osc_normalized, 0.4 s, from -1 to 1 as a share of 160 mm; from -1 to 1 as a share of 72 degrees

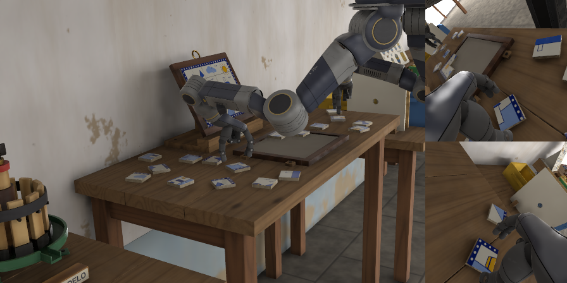R 434 -420 46, 1 -1 -100, 45 -89 1, 68, tips 15 5 124, 23 88 125, 6 89 125, -10 40 66, -21 39 60. L 469 267 47, -1 0 -100, 45 89 -1, 68, tips 15 -5 124, 23 -88 125, 7 -88 125, -10 -40 66, -22 -39 60. Base. Camera -366 1534 522, 56 -78 -27, -82 -57 -5

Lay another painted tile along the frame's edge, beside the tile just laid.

[0.000, 0.000, 0.000, 0.000, 0.000, 0.000, -0.42, 0.000, 0.000, 0.000, 0.000, 0.000, 0.000, 0.000, 0.000, 0.000, 0.000, 0.000, 0.000, 0.000, 0.000, 0.000, -0.001, -0.011, -0.003, 0.000, 0.000, 0.000, -0.42, 0.000, 0.000, 0.000, 0.000, 0.000, 0.000, 0.000, 0.000, 0.000, 0.000, 0.000, 0.000, 0.000, 0.000, 0.000, 0.000, 0.000, 0.000]
